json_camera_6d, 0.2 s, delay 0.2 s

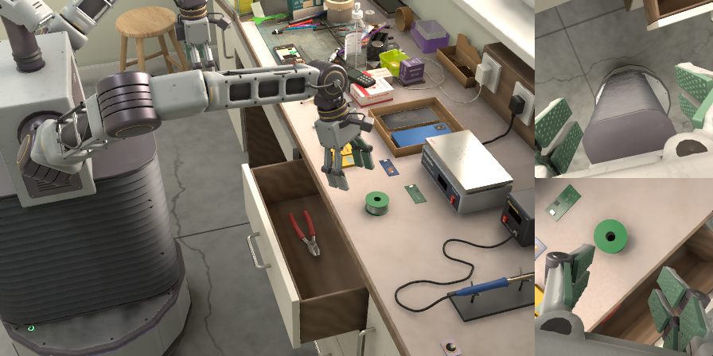R 186 -12 1381, 30 82 48, -71 53 -46, 76. L -167 -273 1558, 4 76 64, 25 61 -75, 112. Camera 1171, -5 -77 -64
{"right": {"position": [0.186, -0.012, 1.381], "rotation": [0.637, 0.202, -0.744, -0.710, 0.531, -0.463], "gripper": 0.076}, "left": {"position": [-0.167, -0.273, 1.558], "rotation": [0.967, -0.195, 0.165, 0.252, 0.615, -0.748], "gripper": 0.112}}

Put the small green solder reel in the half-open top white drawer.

{"right": {"position": [0.232, 0.009, 1.392], "rotation": [0.690, 0.118, -0.714, -0.658, 0.514, -0.551], "gripper": 0.076}, "left": {"position": [-0.167, -0.273, 1.558], "rotation": [0.967, -0.195, 0.165, 0.252, 0.613, -0.749], "gripper": 0.112}}
